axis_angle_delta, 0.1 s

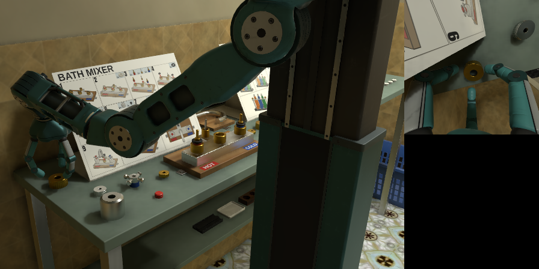R 205 -541 43, 0 0 -100, 75 66 0, 58, tips 0 -37 152, 32 18 152, -32 18 152. Base. Camera 620 369 526, -67 -64 -38, -69 72 1

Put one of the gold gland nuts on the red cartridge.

position: 0.1 0.2 -0.6; gripper: 5.8; thumb: 0.0 0.0 0.0; index: 0.0 0.1 0.0; middle: -0.1 0.0 0.0
base: 0.0 0.0 0.0
